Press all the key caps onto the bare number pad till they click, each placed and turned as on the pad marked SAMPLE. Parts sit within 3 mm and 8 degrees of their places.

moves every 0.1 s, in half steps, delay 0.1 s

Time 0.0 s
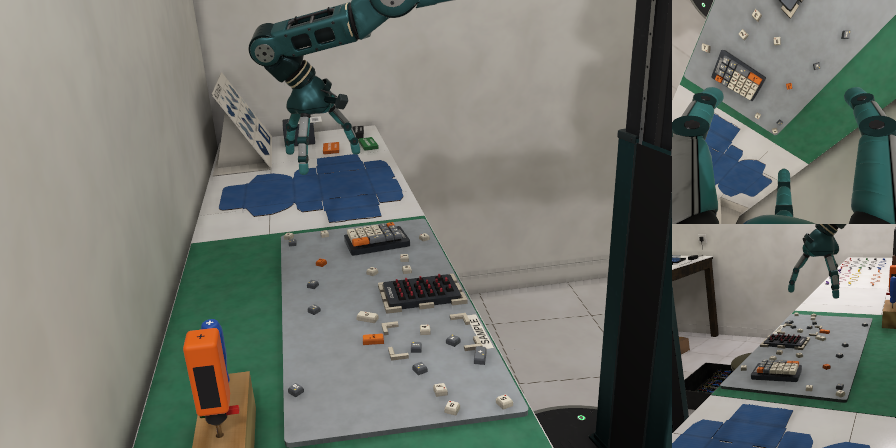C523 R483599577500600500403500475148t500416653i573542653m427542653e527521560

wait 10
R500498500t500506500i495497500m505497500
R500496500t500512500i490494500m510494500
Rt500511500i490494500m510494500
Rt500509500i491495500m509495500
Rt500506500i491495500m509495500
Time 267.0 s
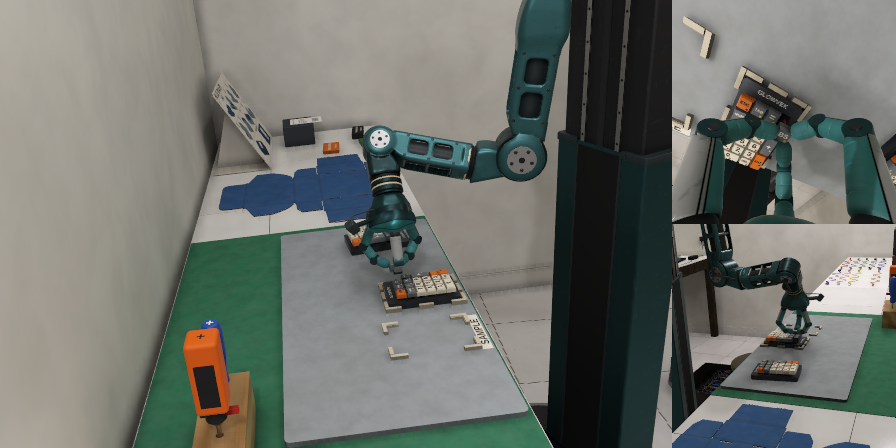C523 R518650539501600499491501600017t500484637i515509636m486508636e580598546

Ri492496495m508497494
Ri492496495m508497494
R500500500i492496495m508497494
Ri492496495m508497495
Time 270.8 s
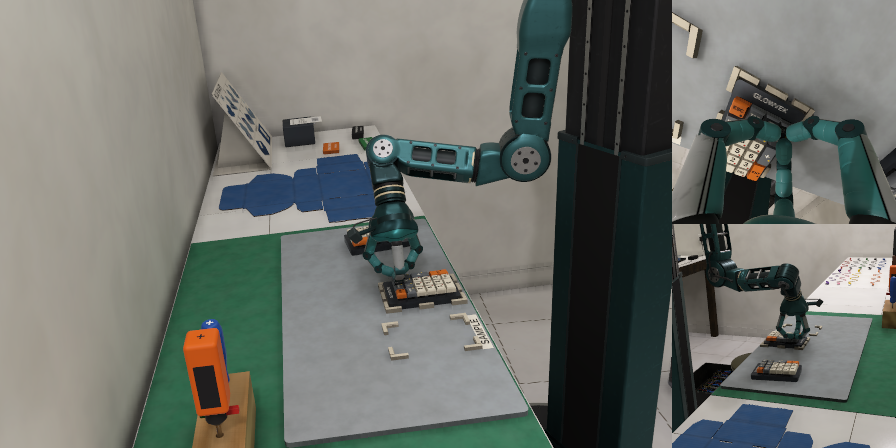C523 R518655539500600499492501600007t500487636i510506636m490506636e582598546

R502514501t500504498i496498497m504497497
R502516501t500505498i494497496m506497496
hold
Rt500502500
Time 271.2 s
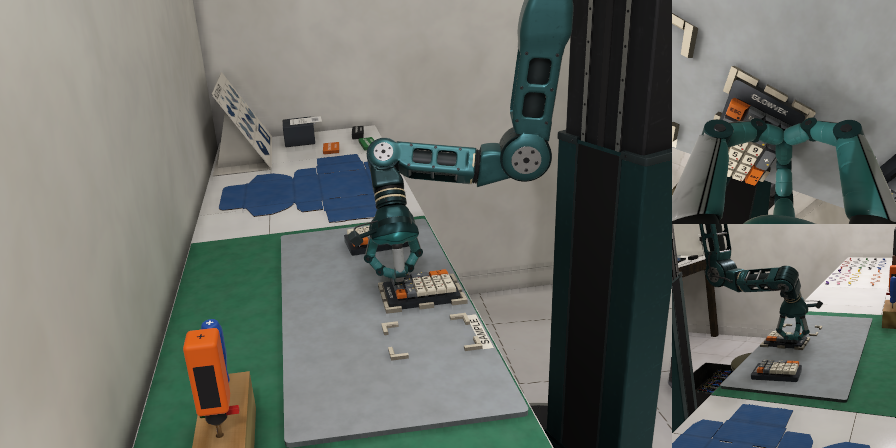C523 R518656539500600499492501600001t500491633i508504633m492505633e582598546

Ri496498499
hold
R503504499502502501500
R508488497502506501500
R516466494501514498500t500500501i497499500m503498500
R528438491500522500500t500490508i507504507m494504507
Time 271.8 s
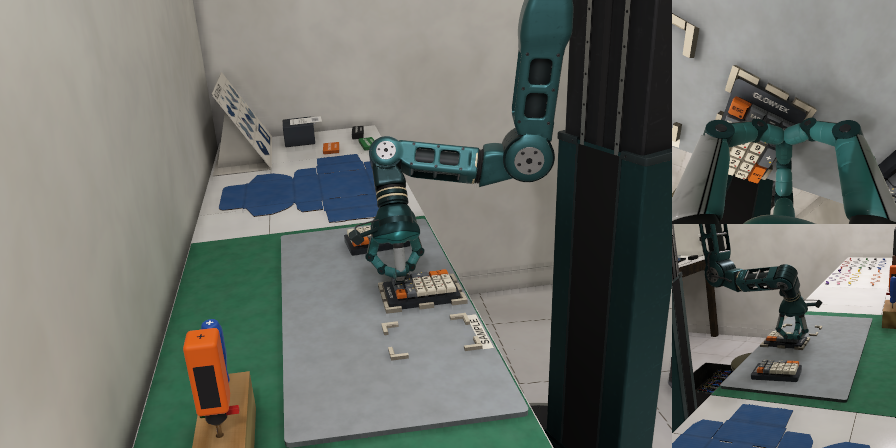C523 R519654539499600500495500600001t500492634i507504634m492505634e583598545

R542422488500530500500t500476514i522513514m481511512
R556412483498538499500t500468515i529517515m473516514
R558410482498542499500t500475509i524514510m476514511
R554420482500540500500
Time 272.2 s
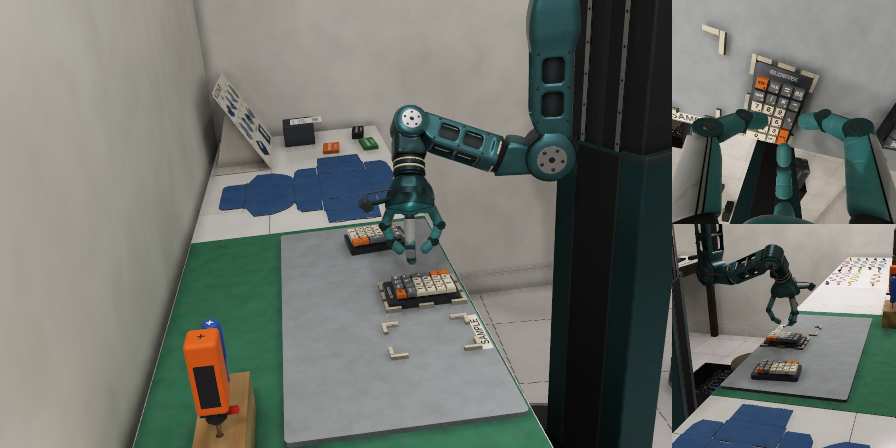C523 R528638536499600500518500598050t500465649i529517649m473516648e593598544

R546436485500534500500
R533456488499526497500
R520472494499518497500t500499500
R510488498501510498500
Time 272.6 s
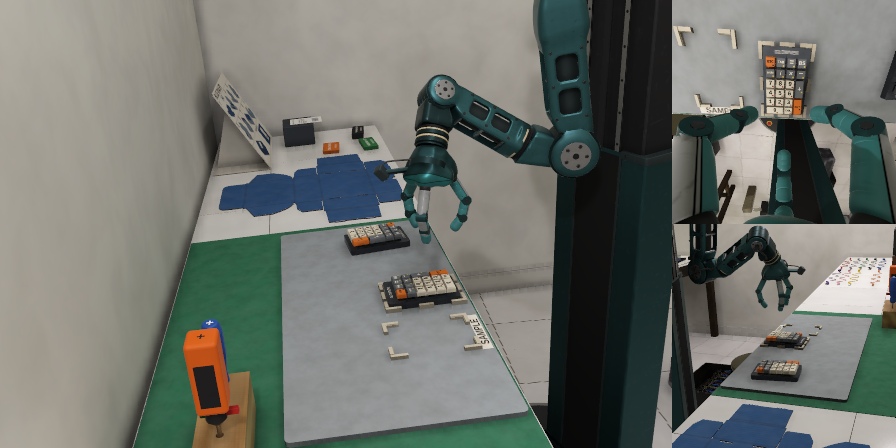C523 R537626533500600499540501592069t500457651i537521651m463521651e603597543

R503496499
hold
hold
hold
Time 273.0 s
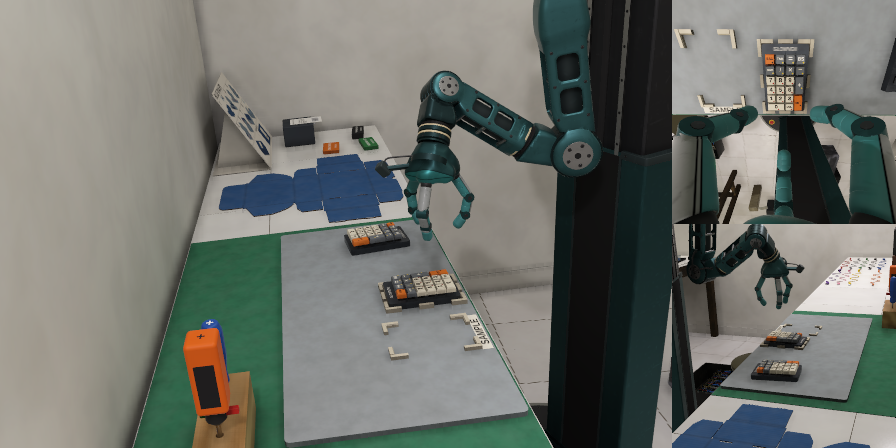C523 R537625533500600500542500591069t500457651i537522651m463521651e603597543

hold
hold
hold
hold
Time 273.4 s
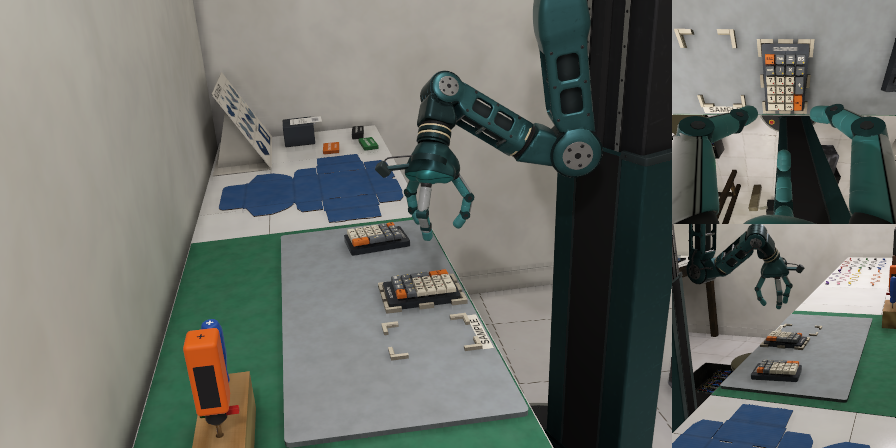C523 R538625533500600500542500591069t500457651i537522651m463521651e603597543

hold
hold
hold
hold
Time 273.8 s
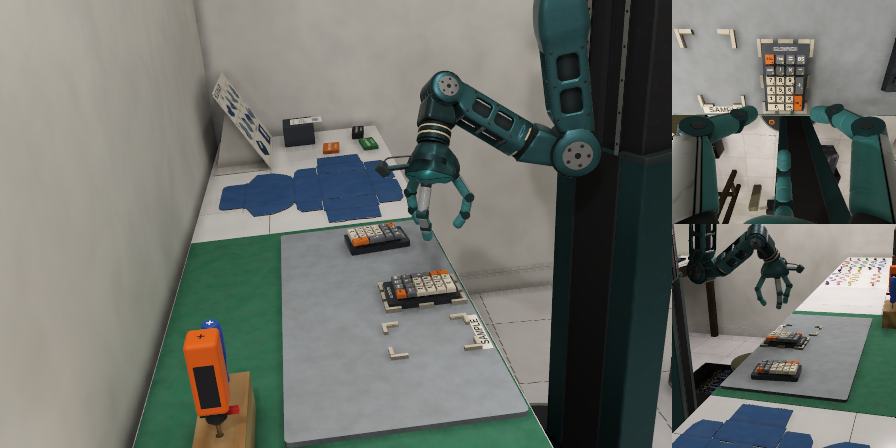C523 R537625533500600500542500591069t500457651i537522651m463521651e603597543

done
